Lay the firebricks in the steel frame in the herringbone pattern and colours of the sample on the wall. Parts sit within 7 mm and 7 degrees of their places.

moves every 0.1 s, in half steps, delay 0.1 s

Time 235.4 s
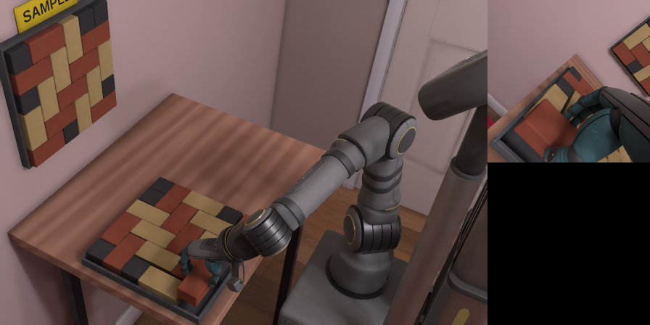C541 R494717413495600503412494547038t514513605i518564605m503564605e577655454

R505518504498494506500
R505526504
R503530503
R502530501501498507500t501526493m501491498
R504526500506500511500
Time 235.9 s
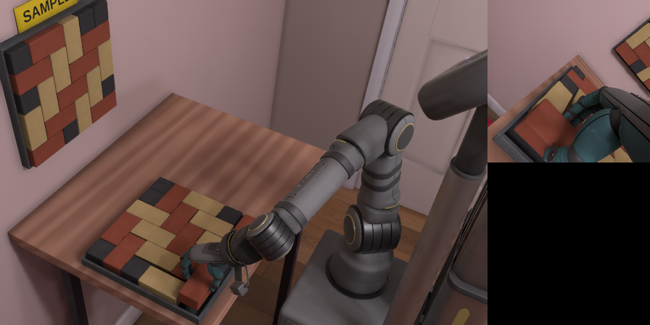C541 R495721413492600502411492545038t514513605i518564605m503564605e577655456

R507520499509500519500
R507516499510500522500
R507512499511500524500
R507510499512500523500
R507506499510500517500
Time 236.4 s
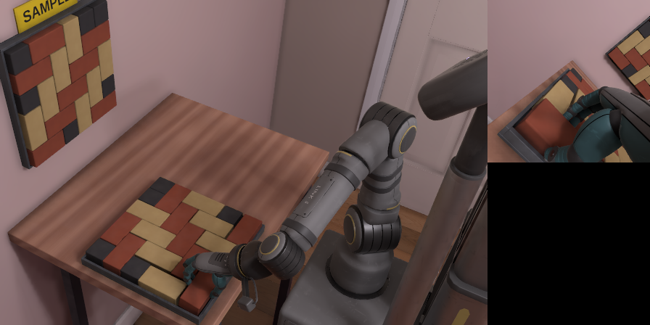C541 R496725413478597509413476544038t514514605i518564605m504565605e578655454

hold
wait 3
Rt500519496i499487497m500492498
Rt500506499i500496499m500497499
R499498502t500499500i500501500m500501500
Rt500499500i500501500
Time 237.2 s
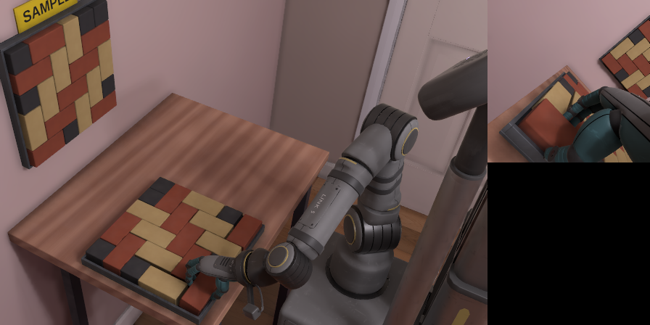C541 R496725413474596512414471543040t514513605i517565605m504565606e578655453

Rt500499500i500502500m500502500
Rt500498500i500502500m500502500
Rt500494500i500505500m500506500
Rt499495500i500503500m500504500
Rt499498500m500502500
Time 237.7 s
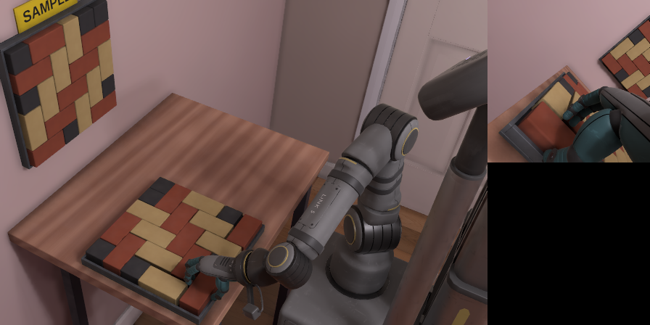C541 R496725413474596512414471543049t514509605i518569605m504570606e578655453

R501496503
R501480503
R500460504
R500434511
R501414522
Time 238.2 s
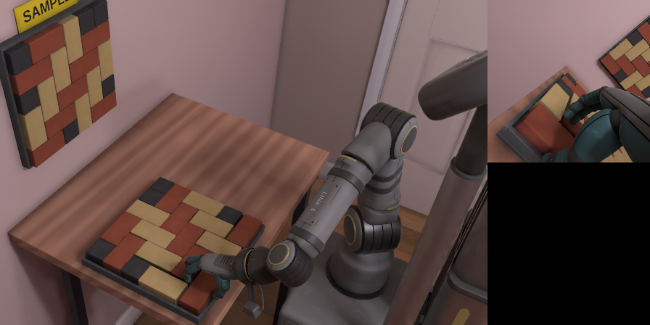C541 R496722413474596512414471543050t513508605i518570605m504571606e577655457

R503398543
R503388563
R503382578
R505382583
R506396577
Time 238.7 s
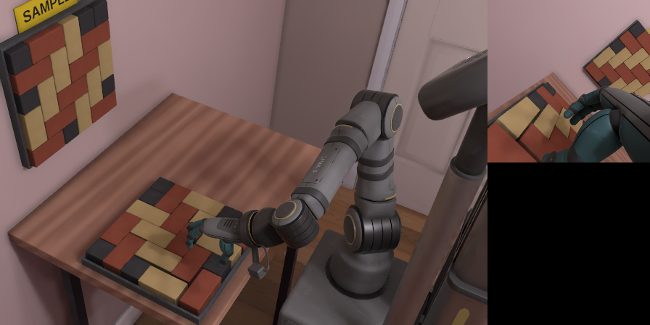C541 R497701422474596512414471543050t513508605i518570605m504571606e575659476

R505416563
R502444540
R501470522
hold
hold
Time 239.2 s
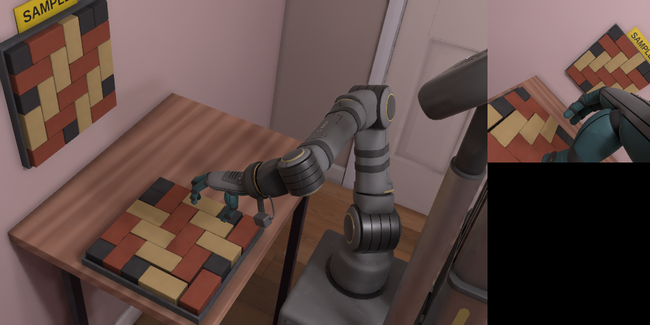C541 R498688432474596512414471543050t513508605i518570605m504571606e576662483

hold
hold
hold
hold
hold
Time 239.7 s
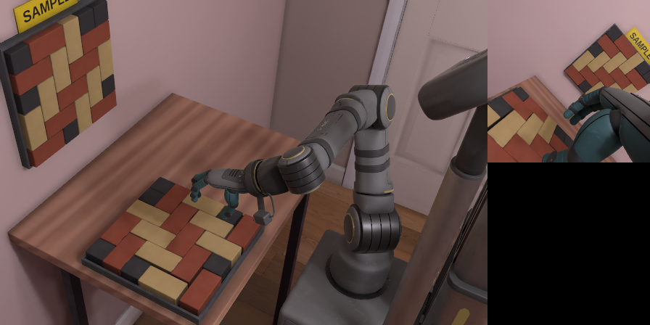C541 R498688432474596512414471543050t513508605i518570605m504571606e576662483

hold
hold
hold
hold
hold
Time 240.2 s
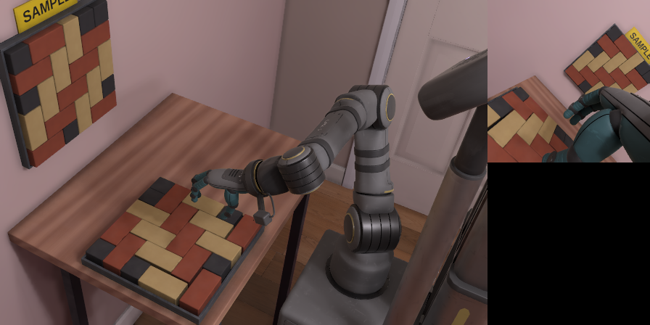C541 R498688432474596512414471543050t513508605i518570605m504571606e576662483

done
